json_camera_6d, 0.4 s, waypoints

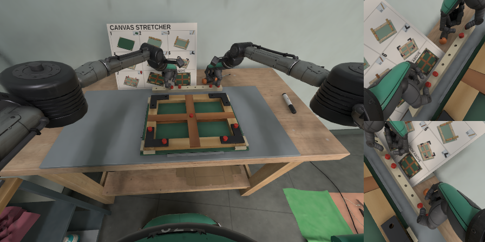R 151 -192 698, 0 65 76, -48 -67 57, 13, tips 18 27 106, 17 67 108, 6 43 74, -10 41 66, -22 39 59. L -53 -183 692, 0 65 76, -38 71 -60, 14, tips 17 -27 107, 18 -67 108, 6 -44 74, -10 -40 66, -22 -39 59. Base. Head -3 46. Camera 465, 0 -64 -77
{"right": {"position": [0.151, -0.192, 0.698], "rotation": [-0.877, 0.363, -0.316, -0.481, -0.668, 0.568], "gripper": 0.013, "thumb": [0.018, 0.027, 0.106], "index": [0.017, 0.067, 0.108], "middle": [0.006, 0.043, 0.074], "ring": [-0.010, 0.041, 0.066], "little": [-0.022, 0.039, 0.059]}, "left": {"position": [-0.053, -0.183, 0.692], "rotation": [0.926, 0.287, -0.244, -0.377, 0.706, -0.600], "gripper": 0.014, "thumb": [0.017, -0.027, 0.107], "index": [0.018, -0.067, 0.108], "middle": [0.006, -0.044, 0.074], "ring": [-0.010, -0.040, 0.066], "little": [-0.022, -0.039, 0.059]}, "base": [0.000, 0.000, 0.000], "head": [-0.055, 0.796]}

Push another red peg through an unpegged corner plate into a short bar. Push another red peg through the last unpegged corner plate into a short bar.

{"right": {"position": [0.150, -0.177, 0.718], "rotation": [-0.878, 0.361, -0.314, -0.478, -0.676, 0.561], "gripper": 0.013, "thumb": [0.018, 0.027, 0.106], "index": [0.018, 0.067, 0.107], "middle": [0.007, 0.043, 0.074], "ring": [-0.010, 0.041, 0.066], "little": [-0.021, 0.039, 0.059]}, "left": {"position": [-0.052, -0.170, 0.711], "rotation": [0.929, 0.287, -0.233, -0.370, 0.712, -0.597], "gripper": 0.013, "thumb": [0.018, -0.026, 0.107], "index": [0.018, -0.067, 0.107], "middle": [0.006, -0.044, 0.074], "ring": [-0.010, -0.040, 0.066], "little": [-0.021, -0.039, 0.059]}, "base": [0.000, 0.000, 0.000], "head": [-0.053, 0.794]}
